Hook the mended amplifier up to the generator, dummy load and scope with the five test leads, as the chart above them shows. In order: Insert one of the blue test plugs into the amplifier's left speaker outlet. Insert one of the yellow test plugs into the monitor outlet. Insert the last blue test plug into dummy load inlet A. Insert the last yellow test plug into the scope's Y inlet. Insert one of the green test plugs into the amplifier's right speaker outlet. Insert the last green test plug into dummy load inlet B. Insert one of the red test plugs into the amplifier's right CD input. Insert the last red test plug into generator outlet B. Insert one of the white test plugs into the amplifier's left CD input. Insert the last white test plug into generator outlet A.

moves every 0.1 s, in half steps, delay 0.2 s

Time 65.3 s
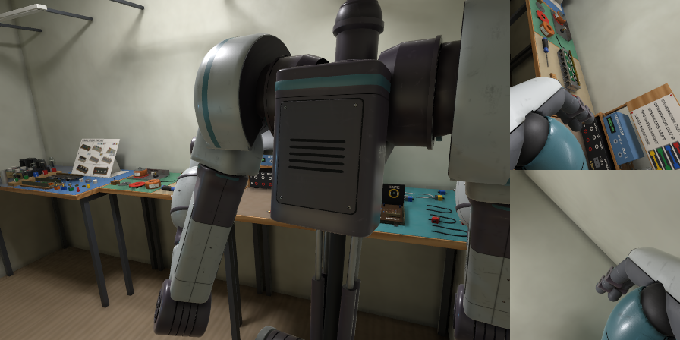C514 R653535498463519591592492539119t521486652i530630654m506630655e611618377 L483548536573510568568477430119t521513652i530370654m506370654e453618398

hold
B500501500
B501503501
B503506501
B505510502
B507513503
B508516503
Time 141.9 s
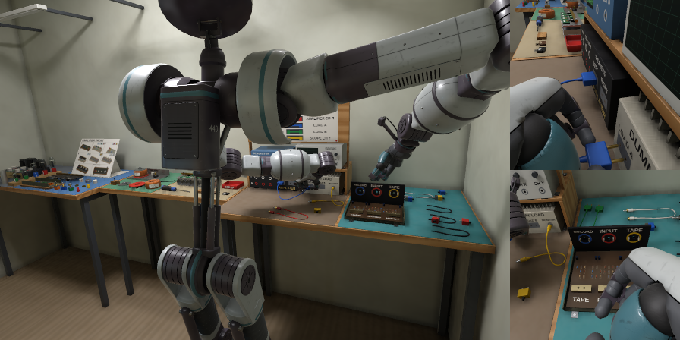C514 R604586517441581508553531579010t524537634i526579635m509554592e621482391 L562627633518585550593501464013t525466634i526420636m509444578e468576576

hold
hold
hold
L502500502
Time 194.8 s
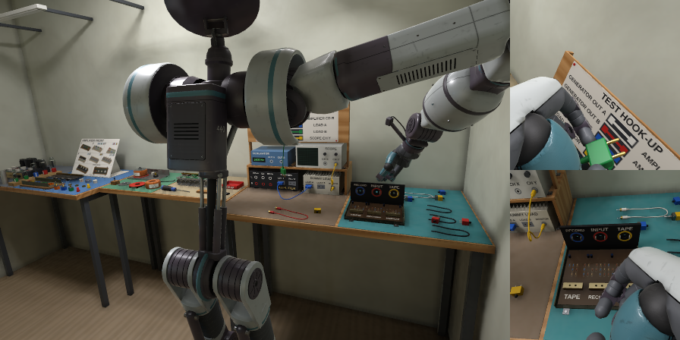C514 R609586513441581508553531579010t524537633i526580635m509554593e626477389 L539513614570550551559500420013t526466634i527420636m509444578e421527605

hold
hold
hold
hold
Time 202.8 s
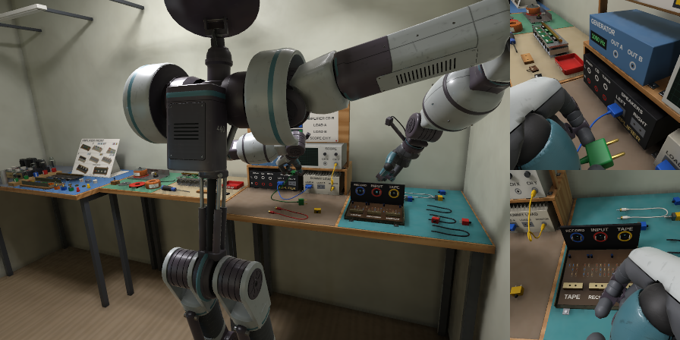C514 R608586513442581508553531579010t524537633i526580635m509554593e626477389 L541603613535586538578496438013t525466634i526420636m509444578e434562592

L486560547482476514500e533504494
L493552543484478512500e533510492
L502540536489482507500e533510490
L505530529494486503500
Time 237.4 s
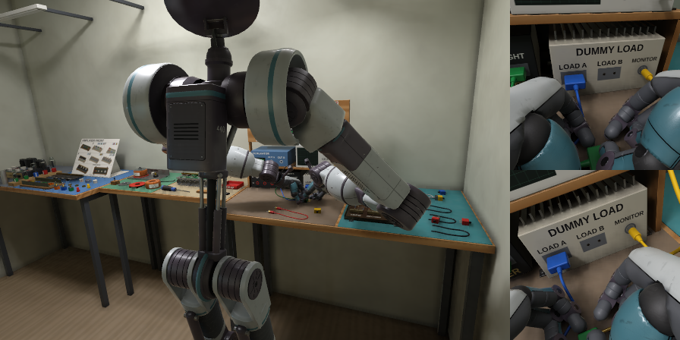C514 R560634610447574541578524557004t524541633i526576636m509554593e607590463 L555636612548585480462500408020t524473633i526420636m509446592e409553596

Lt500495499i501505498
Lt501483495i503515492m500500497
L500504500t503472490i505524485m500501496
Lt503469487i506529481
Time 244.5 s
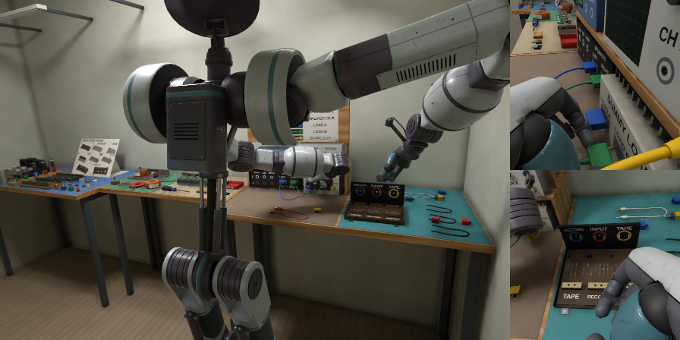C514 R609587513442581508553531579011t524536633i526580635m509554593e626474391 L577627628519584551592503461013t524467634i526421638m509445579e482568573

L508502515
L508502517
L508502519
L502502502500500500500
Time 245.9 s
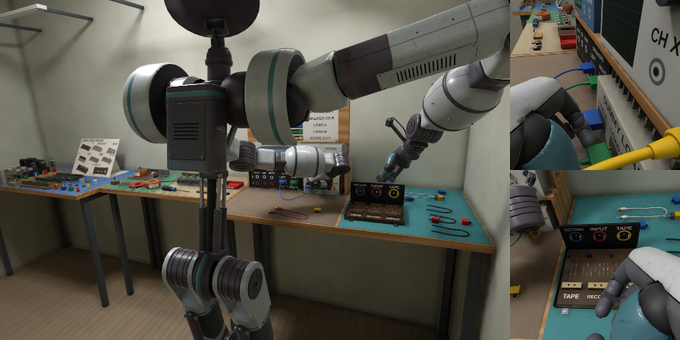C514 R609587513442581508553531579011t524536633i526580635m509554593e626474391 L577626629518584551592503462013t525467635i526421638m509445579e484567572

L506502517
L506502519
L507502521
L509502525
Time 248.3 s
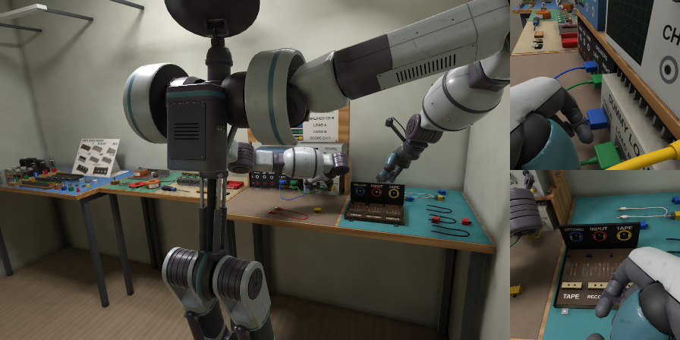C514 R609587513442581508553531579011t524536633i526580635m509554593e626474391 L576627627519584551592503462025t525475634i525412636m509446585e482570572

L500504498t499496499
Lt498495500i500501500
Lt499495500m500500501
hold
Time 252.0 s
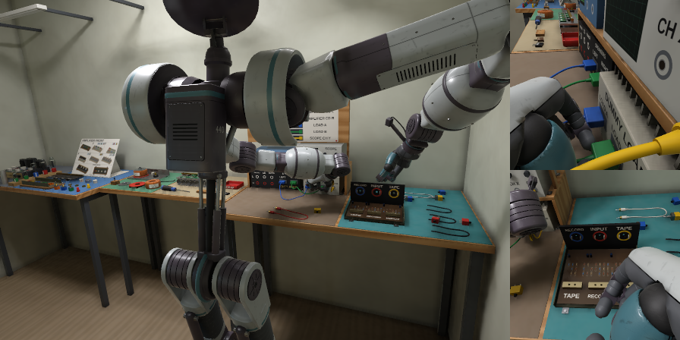C514 R608586512442581508554530579011t524536633i526580635m509554593e626474391 L577628629518584552593503464002t517457630i526424635m509445579e485568571

hold
Rt500496500i499504500 L508502519t508489497i503516492m500500501
Rt500493500i499508500 L503500508t508495500i502510495m500501505
Rt500491500i499509500 L501502506t506503502i500501498m499501511
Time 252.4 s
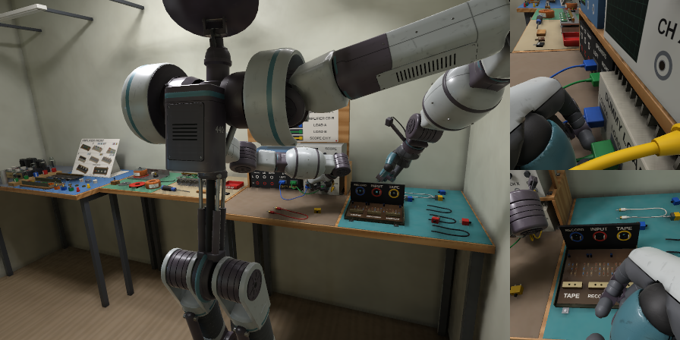C514 R608586512442581508554530579011t524536633i526580635m509554593e626474391 L577628629518583553593503465001t517456630i526424636m509445579e485568571

L503502506t506506503i500497500m499499510
Lt507507504i500496500m500500508
L503500508t508507504m500500503
L501494506498504500500t508507504m500500503
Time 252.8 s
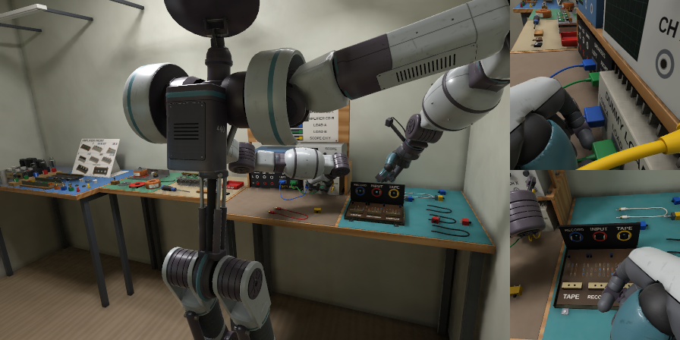C514 R609587513442581508553531579024t524527633i525589635m509554593e626474391 L577628629518584551593503463004t519458630i526422635m508445589e483569571

R501502504 L498488502496508498500t509508504m500500503
R507510509500506498500 L492474487494512497500m500500503
R512520514500512496500 L485462474492516497500t508505502m500500501e447496534
R512532518501518494500 L476456463495518495500t502500500i500501500e437496537
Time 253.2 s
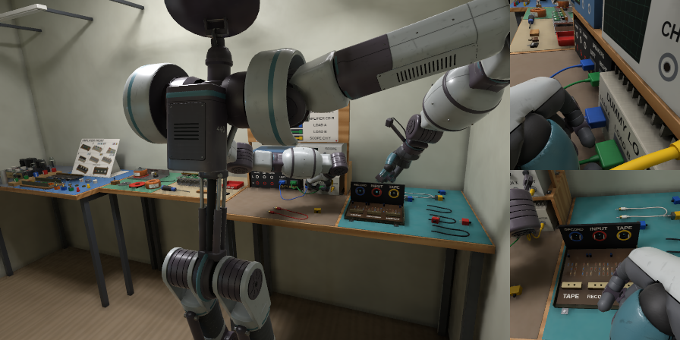C514 R609587513442581508554531578025t524527633i525590635m509554593e626475391 L576627627521584549591501458011t524464634i526420635m509446593e481570573

R511540524501522492500e515542508 L469454458495520495500t497497499e433498534
R507542527501526492500e517572496 L465452457495518495500t495496499e434498530
R500542532501530490500e516588498 L458456465496518498500t496497499
R493544537499532488500e519592508 L452462468496518498500
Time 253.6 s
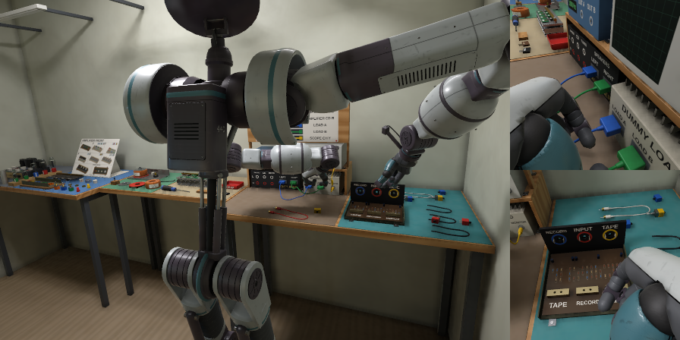C514 R612595518447583516566528570025t524527633i525590635m509554593e629479394 L571618619530585542585497447011t527465634i526421635m508446593e468569580

R487542543499534488500 L447466471496518498500
R470540551498538486500 L434468478497520496500
R451536556496544483500 L416470482497522496500e388490527
R434532560496546483500 L403474486494524497500e374484525
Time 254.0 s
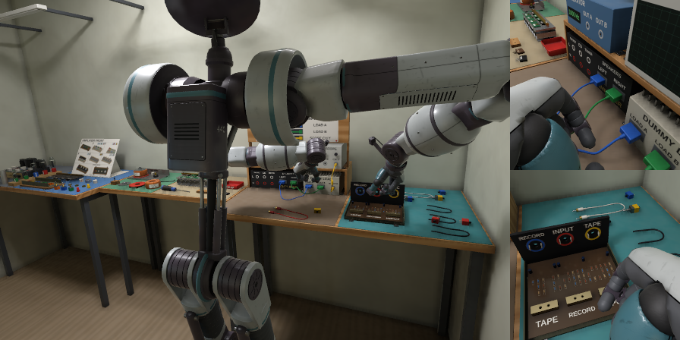C514 R611604526458587528582523552025t524527633i525590635m509554593e633497396 L561611611537586536577493436009t524463633i526421635m508446593e453569585

R422522559496544483500e517648611 L400478490494524497500e369480520
R417518556494542485500e511634640 L402484492494524497500e368480512
R412514558494540485500e501630659 L406484495496522498500e370476506
R415514556494536487500e485624659 L408486497496520498500e375472499
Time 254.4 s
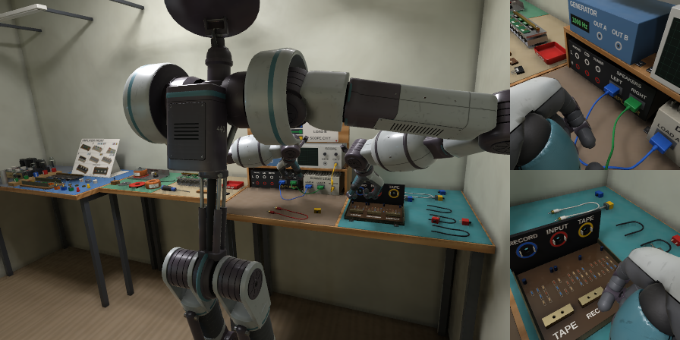C514 R598611538477591536596515523025t524527633i525590635m509554593e637525411 L542606608545585526564490424009t524463633i526421635m508446593e428567590

R417516550493534489500e474600662 L410486497495520495500e374468493
R415518552494534487500e466576681 L400484494495522495500e359460483
R414524558494534487500e456556694 L388482492495526495500e344448473
R422532559493528489500e450536675 L382480494495528495500e336436460
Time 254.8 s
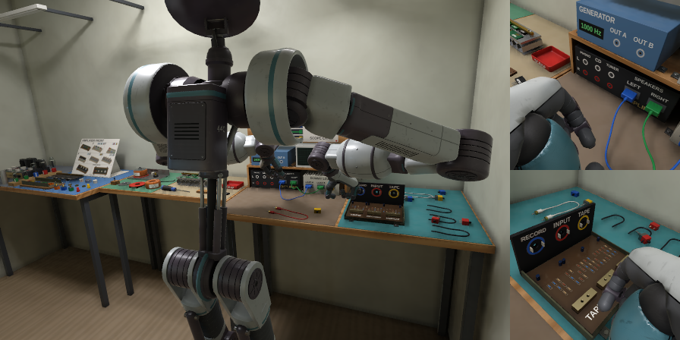C514 R582614549494593537600508496025t524527633i525590635m509554593e635550444 L522603606550585517552486416009t524463633i526421635m508446593e401561590

R435540556493520491500e455506654 L378480495495528495500e335426446
R454540547497512496500e462496612 L378478493494528497500e339414432
R470536535498506498500e468508567 L380480491492528497500e346406421
R483530522498504500500e476520531 L380480491492528497500e358400410
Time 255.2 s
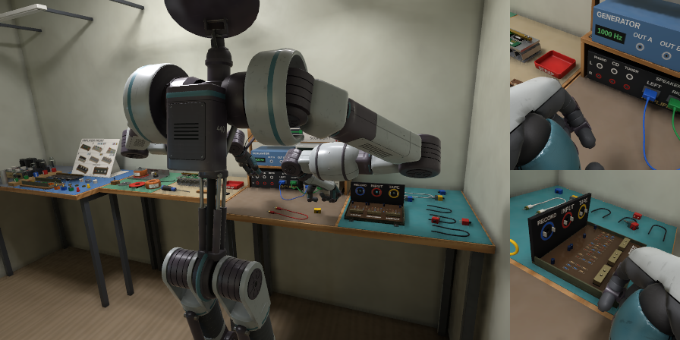C514 R567621562507594534597501478025t524527633i525590635m509554593e626557480 L497599604554584504534482408009t524463633i526421635m508446593e367548582

R490520513e482518514 L380480491492528499500
R495508507e491510505 L380480493492528499500
L380480495492528497500
L378482495492528497500
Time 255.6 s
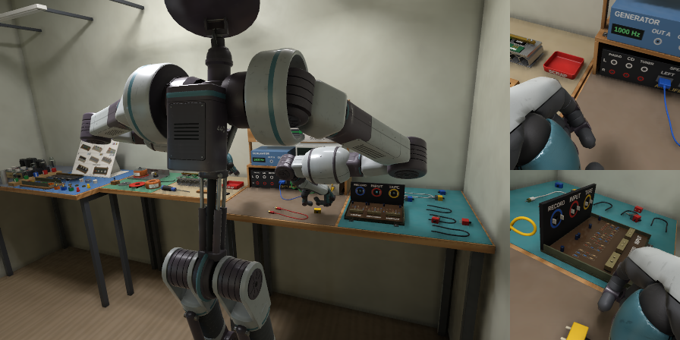C514 R563627566509594533597500475025t524527633i525590635m509554593e620560489 L472595602554583488514477404009t524463633i526421635m508446593e337528564

L380478495492528499500
L382480496492526499500
L385482498494526497500
L393484499494524497500
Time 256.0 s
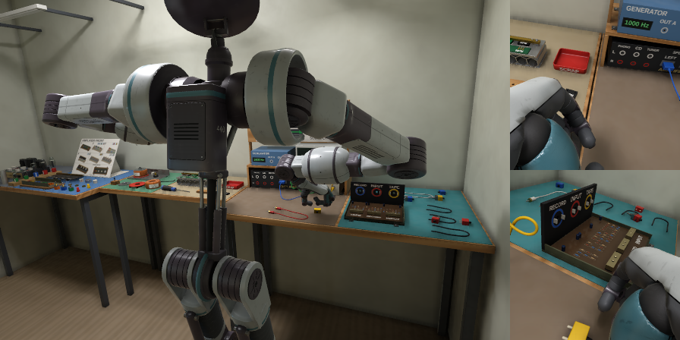C514 R563627566508594533597500475025t524527633i525590635m509554593e620560489 L446591599550582473495472404009t524463633i526421635m508446593e319508541

L405484499494522499500
L430490499494516499500e487474458
L456492501496512500500e493492475
L478496501
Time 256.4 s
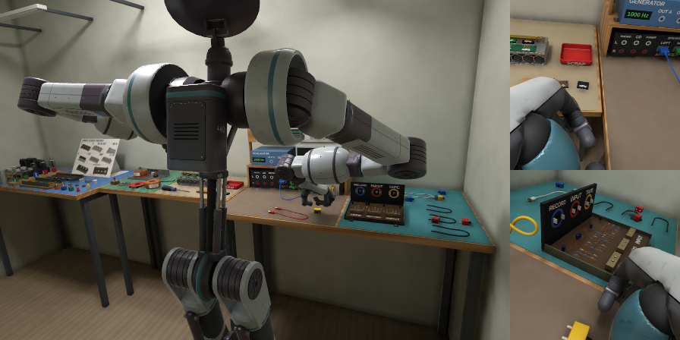C514 R563627566508594533597500475025t524527633i525590635m509554593e620560489 L424587597546580462479469407009t524463633i526421635m508446593e313495524

hold
hold
hold
R501508504
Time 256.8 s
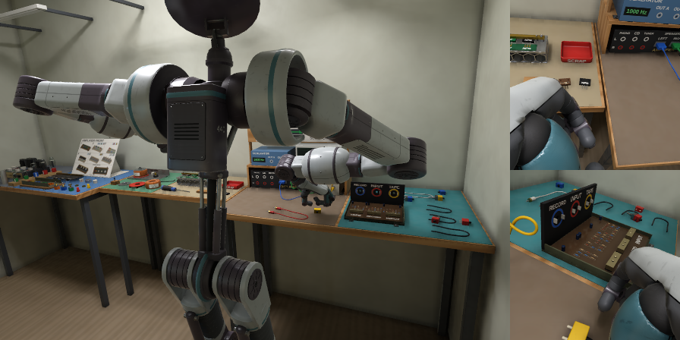C514 R563627566508594533597500475025t524527633i525590635m509554593e620561489 L420586597545580460475468409009t524463633i526421635m508446593e312493521

R503518510
R506530517
R508536519
R506534515
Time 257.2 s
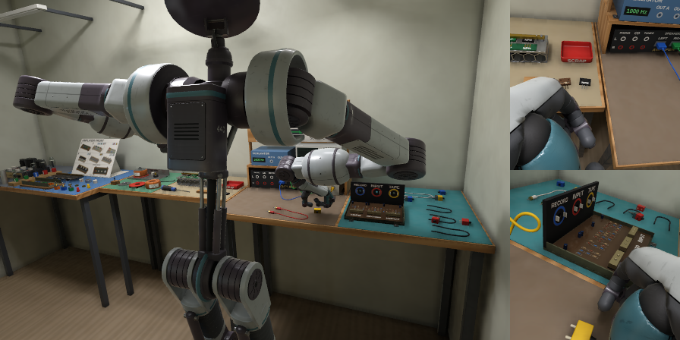C514 R564630568508594533597500475025t524527633i525590635m509554593e620561489 L420587597545580460475468409009t524463633i526421635m508446593e312493521

R505528509e493504505
R501518504
R502510502
R500506502
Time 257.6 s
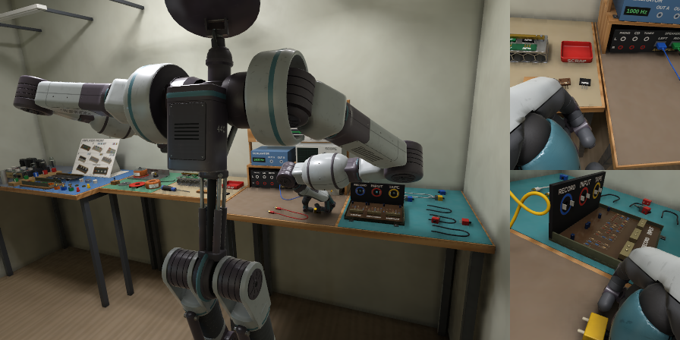C514 R565637570508594533597500475025t524527633i525590635m509554593e618563490 L420587597544580460475468409009t524463633i526421635m508446593e312493521

hold
R500504500
Ri500500501
Rt500501501i500499501 L500500500
R500502500t500505501i500496501
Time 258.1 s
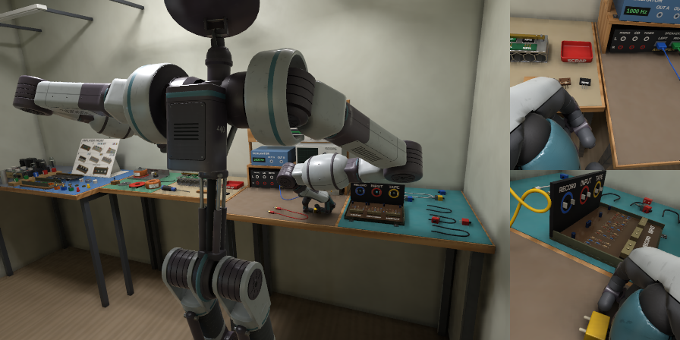C514 R565637571508594533597500475025t524527633i525590635m509554593e618563490 L420587597545580460475468409009t524463633i526421635m508446593e312493521

Rt500505500
Ri500495500
Ri501495500
Rt500502500i501495500
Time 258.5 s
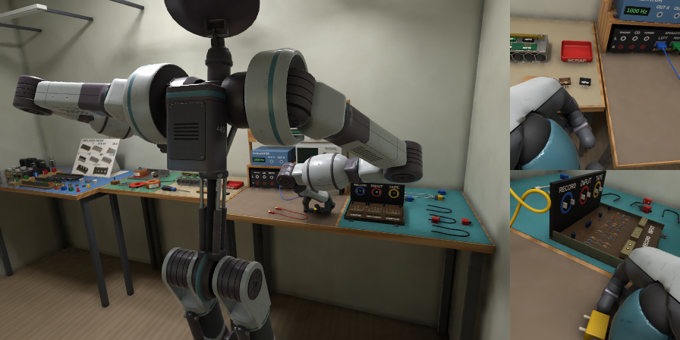C514 R565637571508594533597500475019t524531633i525586635m509554593e618563490 L420587597545580460475468409009t524463633i526421635m508446593e312493521

Ri501495500
Rt500503500i500495500
Rt500499500i499500500
R500500500500492500500t500502499i500498499m500500498
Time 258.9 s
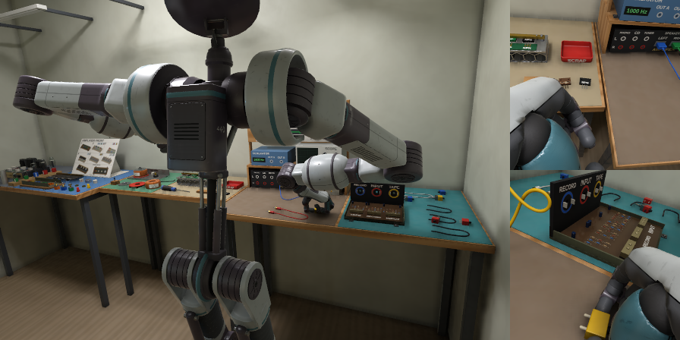C514 R565637571508594533597500475015t524532633i526581635m509554593e618563490 L420587597545580460475468409009t524463633i526421635m508446593e312493521

R500500502500482500500t500506498i501494497m500499496
R500498502500470500500t501509497i502492496
R500496500500460500500t500504499i501495498m500500496e529462477
R498496500500454500500t500504499i501494498m500500496
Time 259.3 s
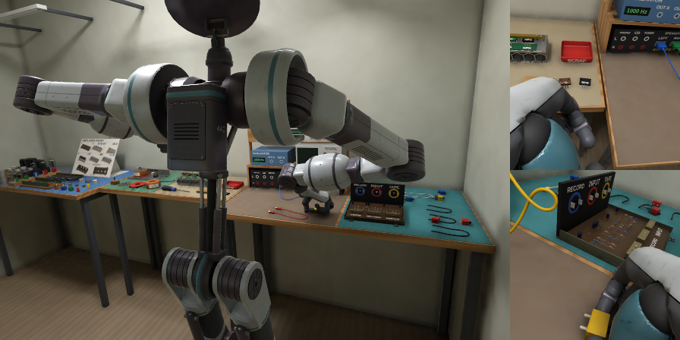C514 R565637571505594533599500484013t524534632i526580635m509554590e619562489 L420587597545580460475468409009t524463633i526421635m508446593e312493521

R498498502502454500500t500505499i501493498m500500496
R496504500500456500500t500506498i501492497m500500496e530466467
R498502502500458500500t500507498i501491497m500500496
R498500502500464502500t501508497i502490496m500500496
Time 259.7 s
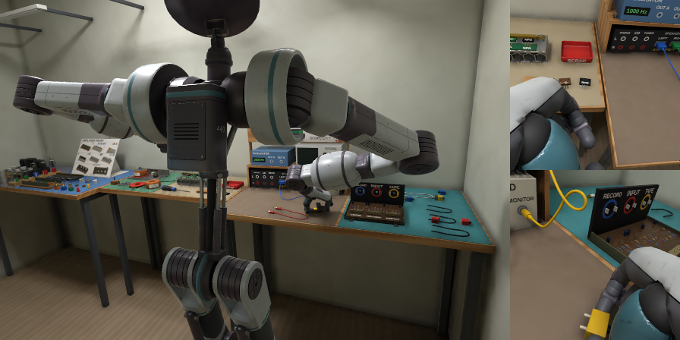C514 R564637571495594533599499517012t524535633i526580635m509554586e625555484 L420587597545580460475468409009t524463633i526421635m508446593e312493521

R500502500502474502500i502490496m500500496
R500502500502486502500m500501497
Rm500501498
Rt500506498i501492497m500502498
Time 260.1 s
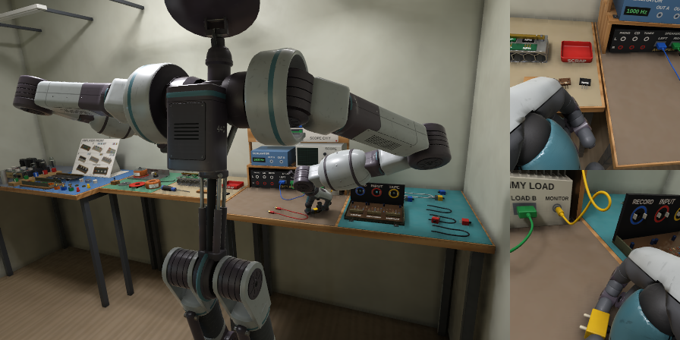C514 R563637572487594531592499539012t525535633i527580635m509554581e629549478 L420587597545580460475468409009t524463633i526421635m508446593e312493521

R500500500500500500500t500503499i501494498
Rt500502500i500496499
Rt500501500i500499500m500499501
Rt500500499i500500499
Rt500499499i500500499
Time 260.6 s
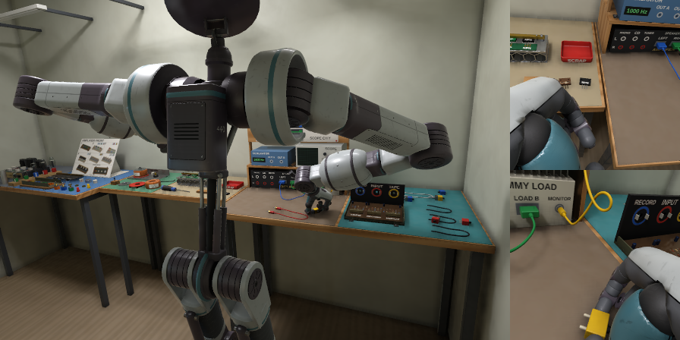C514 R563637572487594531592500540013t525535633i526580636m509556578e630549477 L420587597545580460475468409009t524463633i526421635m508446593e312493521

Ri500500499
Rt500498500i500501500
Rt500497500i500503500
Rt500492501i499508500m500499504
Ri499510500m500500507
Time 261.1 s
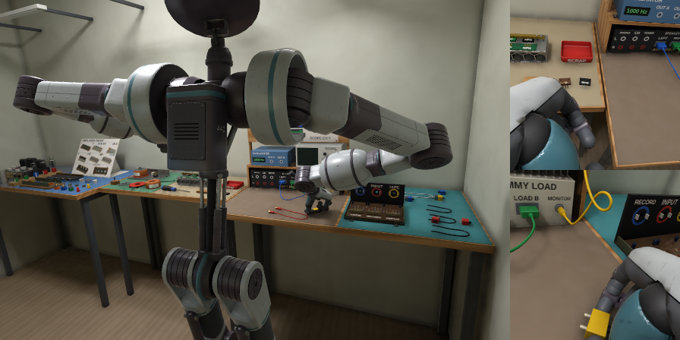C514 R563637571487594531592500540015t525533633i526582635m509555579e630549477 L420587597545580460475468409009t524463633i526421635m508446593e312493521

Rt500496500i499506500m500499509
Ri499503500m500500508
R500496500t499501500m500500506
R500486500e504488502
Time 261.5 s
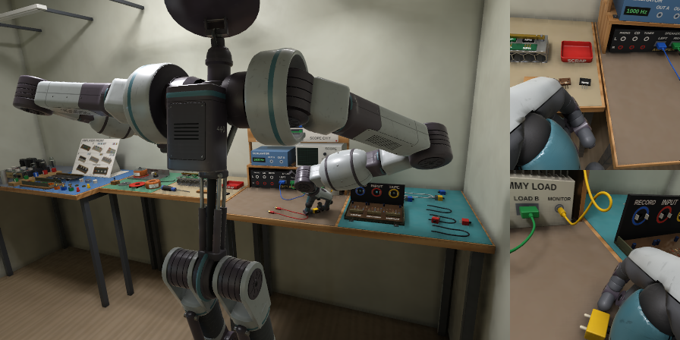C514 R563637571487594531592500540026t525526633i525590635m509554586e630549477 L420587597545580460475468409009t524463633i526421635m508446593e312493521

R500464500500494500500m500500502e510474497
R496444500502488500500i500499500e516466488
R482432498504480502500e519462480
R460430495505472505500e518464482
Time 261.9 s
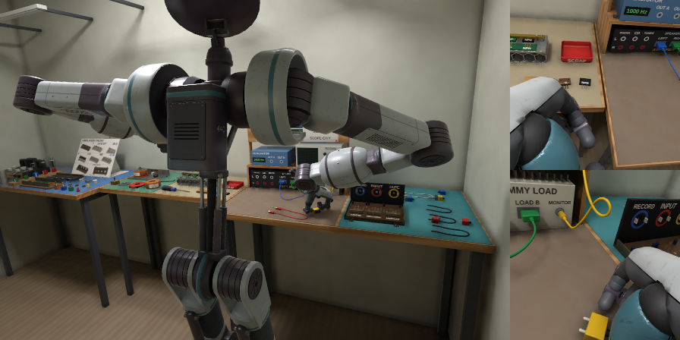C514 R563633571486594531591500541026t524527633i525591635m509554592e631546477 L420587597545580460475468409009t524463633i526421635m508446593e312493521

R434442492505466507500e511474491
R412460491507462507500e502490502
R396482493507462507500e492506519
R390506493505464507500e484522532
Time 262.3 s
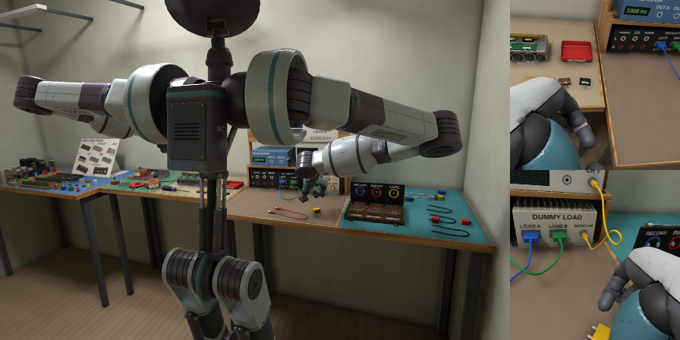C514 R555620570478593531582500558025t524527633i525590635m509554592e634539474 L420587597544580460475468409009t524463633i526421635m508446593e312493521

R398524496505470505500e477534540
R411532499505478505500e473538541
R431538504501486504500e471538537
R449540504500492502500e474536531
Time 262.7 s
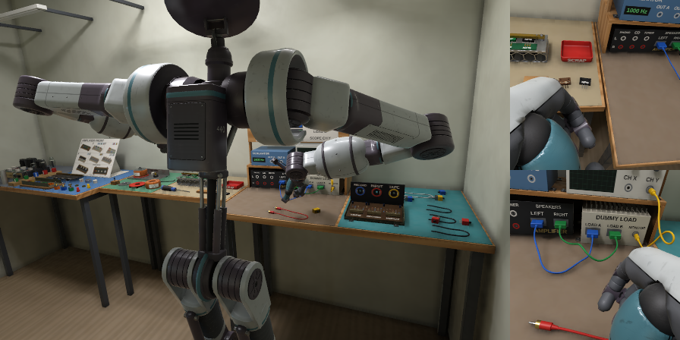C514 R532619569467590528564500577025t524527633i525590635m509554592e631543481 L420587597544580460475468409009t524463633i526421635m508446593e312493521

R469530504e481526520
R483520504e489516511
R492508503502500502500e496508503
R496504500
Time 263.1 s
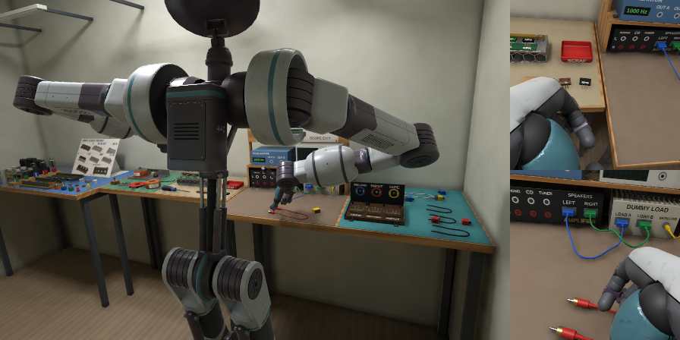C514 R520627570464590526559500581025t524527633i525590635m509554592e625551488 L420587597544580460475468409009t524463633i526421635m508446593e312493521

hold
hold
R495504505t500502500i500498500
R491510511t500505500i500495500
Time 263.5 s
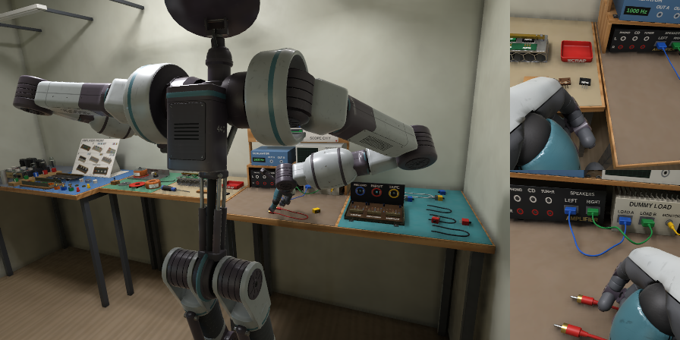C514 R519628570463589527559500581025t524527633i525590635m509554592e625552488 L420587597545580460475468409009t524463633i526421635m508446593e312493521

R482518518t500508500i501492500
R477524521t500504500i500495500
R477530519i500495500e477518527
R484530514i500497500
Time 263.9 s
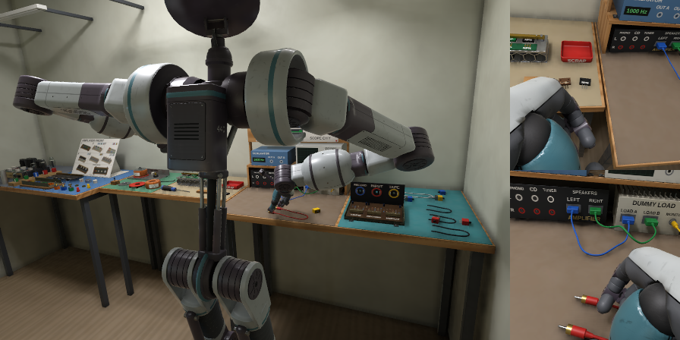C514 R517630572463589527559500581019t524531633i525585635m509554592e623554490 L420587597544580460475468409009t524463633i526421635m508446593e312493521

R491526507t500501500
R498524500t500503500
R500516500t500501500
R500512500t500502499i500497499m500500499
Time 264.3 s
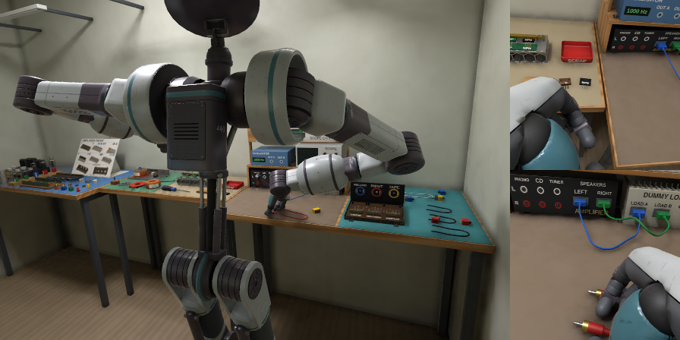C514 R513636575463589526559500581014t524533633i526581635m509554592e619558494 L420587597544580460475468409009t524463633i526421635m508446593e312493521

Rt500505499i501494498m500500497
Rt500508498i501491497m500499496
Rt500508498m500500496
Rm500500496
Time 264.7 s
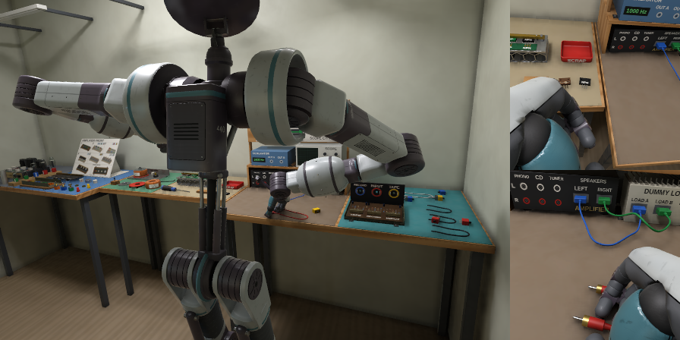C514 R513637575463589527558500581010t525536632i526578634m509554591e618559494 L420587597545580460475468409009t524463633i526421635m508446593e312493521

Rt499502501i500501501m500500496
Rt499502501i500498500m500500496
R502504500t500507499i501493498m500500496
R502502500t500512496i502488495m500500496
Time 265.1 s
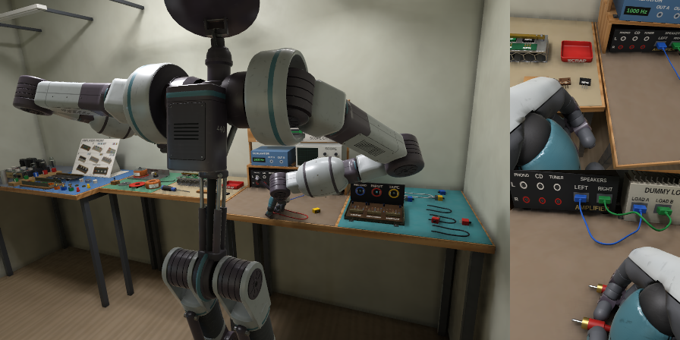C514 R513638575463589527558500581000t526542630i527572632m509554586e618559494 L420587597545580460475468409009t524463633i526421635m508446593e312493521

hold
Rt501515494i503486494m500501497
Ri503485493
Rt501516493m500502498
